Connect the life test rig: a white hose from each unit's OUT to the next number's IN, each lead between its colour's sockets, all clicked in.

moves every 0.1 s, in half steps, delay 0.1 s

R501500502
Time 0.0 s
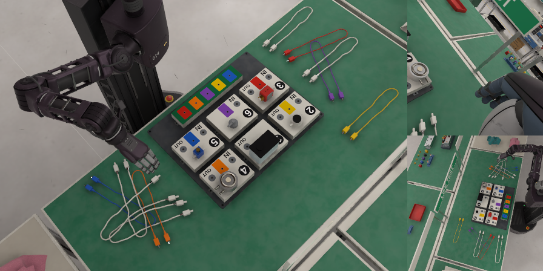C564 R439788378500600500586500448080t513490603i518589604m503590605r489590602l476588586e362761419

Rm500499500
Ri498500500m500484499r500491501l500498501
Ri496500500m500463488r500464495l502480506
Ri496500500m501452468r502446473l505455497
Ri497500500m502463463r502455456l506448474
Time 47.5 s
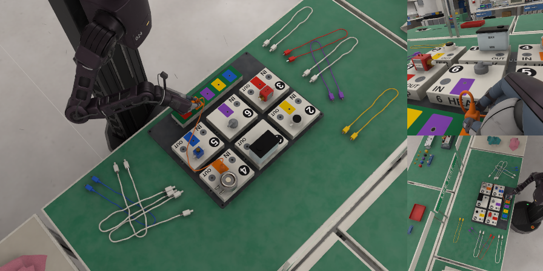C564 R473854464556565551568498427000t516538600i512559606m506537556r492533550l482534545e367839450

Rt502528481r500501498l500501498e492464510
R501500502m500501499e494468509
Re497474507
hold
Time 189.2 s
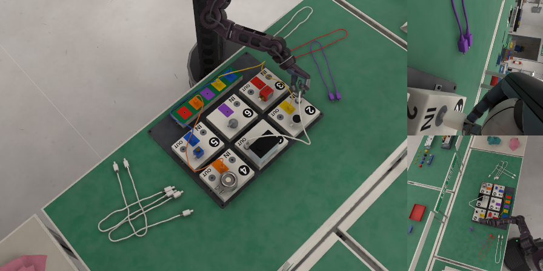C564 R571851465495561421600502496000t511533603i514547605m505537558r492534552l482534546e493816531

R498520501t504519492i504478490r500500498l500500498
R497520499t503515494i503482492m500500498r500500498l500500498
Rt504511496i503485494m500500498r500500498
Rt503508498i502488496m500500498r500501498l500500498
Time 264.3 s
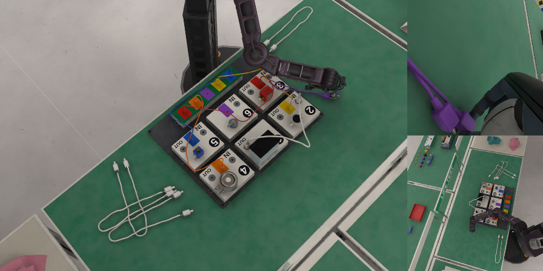C564 R609867474532591472528519594005t513526604i513550605m505536560r492533553l483533548e529811484

Rr500500498
Rm500500497r500500498l500500498
R499500503
R502498511m500500497r500500498l500500498
R504496517498502501500
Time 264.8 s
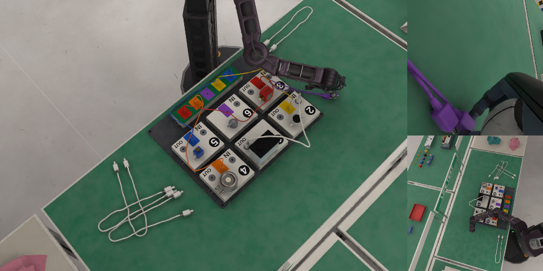C564 R609867474532591472528519594005t513526604i514550605m506537556r492533551l483533546e529811484

R506496523500510500500
R507498524500516500500m500501498r500501498l500501499
R507500524500514500500
R503502519
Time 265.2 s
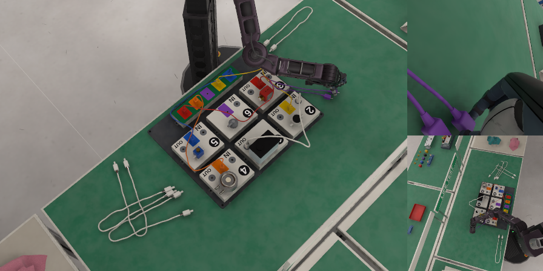C564 R610867478529591470536519592005t513526604i514550605m506537554r492534549l482533544e528812485

R502502511
hold
Rt502509498r499501499l500501499
hold
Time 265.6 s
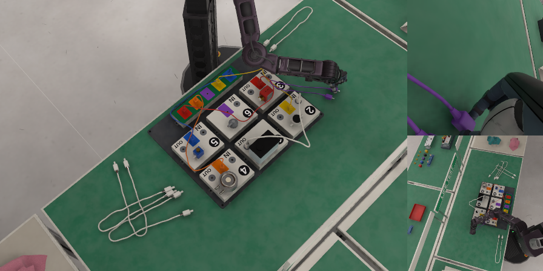C564 R610867480529591469537519591006t513526604i514550605m506538553r492534548l482534544e528813485

hold
Rt501504499i500496499
Rt499500500i500499500r501499501l500499501
Rt500498500i500502500
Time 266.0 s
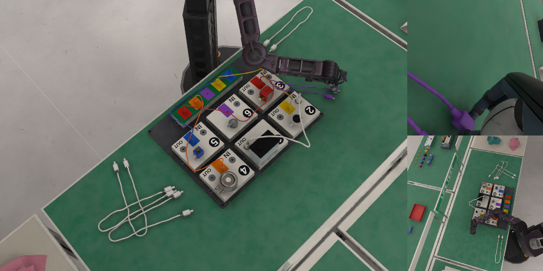C564 R610867480529591469537519591006t514525605i514551605m506538553r491535547l482535543e528813485

Rt499496500i500504500
Rt500494500i500508500m500500502r500500501l500500501
Ri499508500m500500505r500499502l501499502
Rt500498500i499508500r499501504l501499504
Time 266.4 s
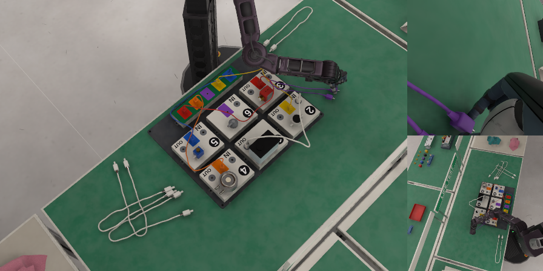C564 R610867480529591469537519591011t513522605i514554605m506538553r492534548l482534544e528813485

Ri499507500m500500505r499500504
Ri499505500m500500504r500500503l500500503
Rm500499504r500500502l500500502
R499494503r500500502
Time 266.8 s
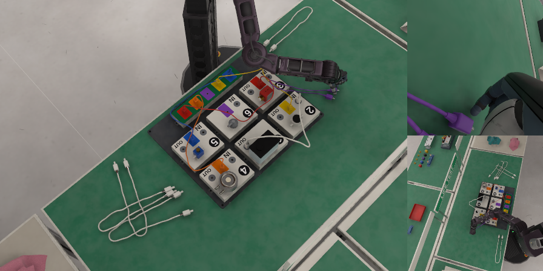C564 R610867480529591470537519591017t513519605i513561605m506537560r492534553l482533548e528813485

R499480503l500500501
R491472497498498494500i500499501r500500502l500500501
R472474490499494484500i500497501
R458482485497490478500
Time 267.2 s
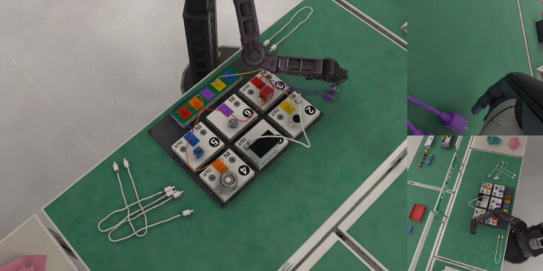C564 R610864480530590469536519591017t513519605i512563605m506536562r492534555l482533550e526812484

R456490484498490475500
R456496484497490473500
R456500484497490473500
R467500486497494481500
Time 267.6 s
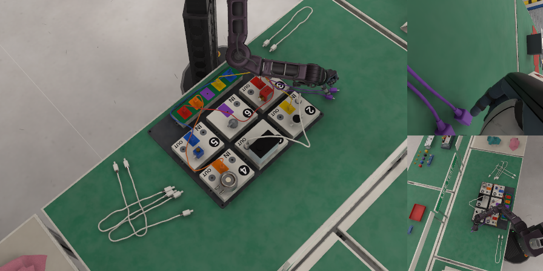C564 R600861475551581471532513594016t513519605i512560606m506536562r492534556l482533550e508810482

R484500494
hold
R502500503500500500500
hold
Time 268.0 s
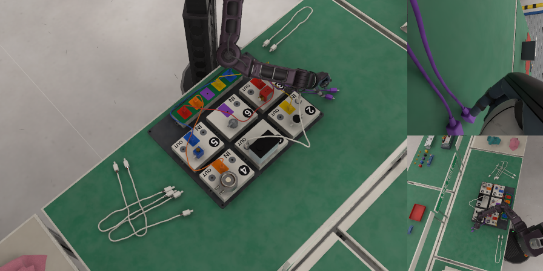C564 R597861474556578471531512594016t513519605i512560606m506536562r492534556l482533550e506810483

R501498502
hold
R503502501
R518512495494508502500
R532520490491516504500
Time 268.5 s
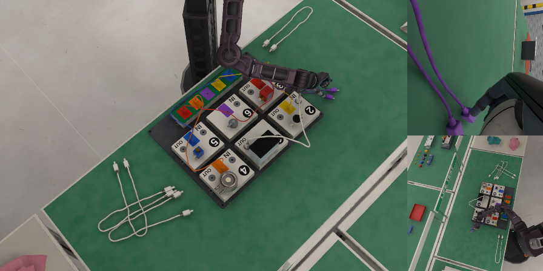C564 R599862473555577469533514593016t513519605i512560606m506536562r492534556l482533550e507810483

R527526494492512503500
R512524499
R501518502
hold
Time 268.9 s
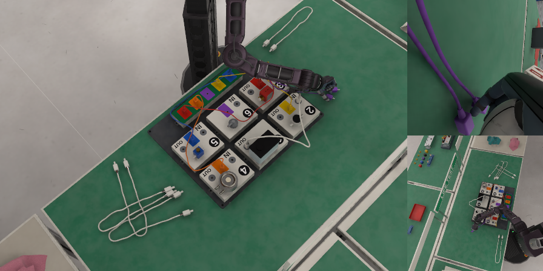C564 R602866472552577464538517591016t513519605i512560606m506536562r492534556l482533550e511813484

Ri500500499
R499502503
hold
hold
